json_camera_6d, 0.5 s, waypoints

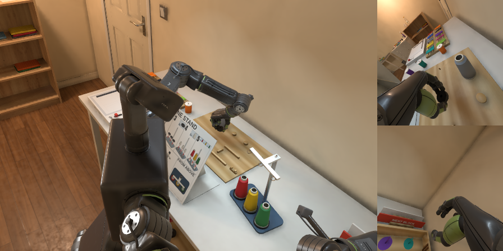R 420 300 713, 45 60 66, 86 -49 -14, 38, tips 15 20 124, 23 73 126, 6 73 125, -10 40 66, -21 39 60. L 152 11 1505, -2 79 61, 76 41 -51, 22, tips 14 -28 124, 24 -66 126, 6 -65 125, -10 -41 57, -22 -41 51. Base. Camera 1008, 2 -79 -61
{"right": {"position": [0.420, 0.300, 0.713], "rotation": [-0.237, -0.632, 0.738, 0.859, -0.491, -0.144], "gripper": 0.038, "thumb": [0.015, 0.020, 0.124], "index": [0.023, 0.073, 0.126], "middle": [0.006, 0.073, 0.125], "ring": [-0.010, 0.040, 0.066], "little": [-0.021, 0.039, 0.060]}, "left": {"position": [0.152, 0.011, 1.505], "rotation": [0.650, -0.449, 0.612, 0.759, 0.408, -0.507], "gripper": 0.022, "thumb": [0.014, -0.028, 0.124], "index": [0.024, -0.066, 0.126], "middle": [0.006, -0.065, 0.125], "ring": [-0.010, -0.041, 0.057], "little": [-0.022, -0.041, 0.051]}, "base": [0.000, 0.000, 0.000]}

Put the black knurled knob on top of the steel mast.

{"right": {"position": [0.422, 0.233, 0.797], "rotation": [-0.622, -0.534, 0.573, 0.531, -0.825, -0.193], "gripper": 0.038, "thumb": [0.015, 0.020, 0.124], "index": [0.023, 0.073, 0.126], "middle": [0.006, 0.073, 0.126], "ring": [-0.010, 0.040, 0.066], "little": [-0.021, 0.039, 0.060]}, "left": {"position": [0.195, 0.027, 1.380], "rotation": [0.926, -0.208, 0.315, 0.376, 0.574, -0.727], "gripper": 0.007, "thumb": [0.018, -0.047, 0.119], "index": [0.022, -0.055, 0.123], "middle": [0.006, -0.058, 0.122], "ring": [-0.010, -0.043, 0.056], "little": [-0.021, -0.041, 0.052]}, "base": [0.000, 0.000, 0.000]}
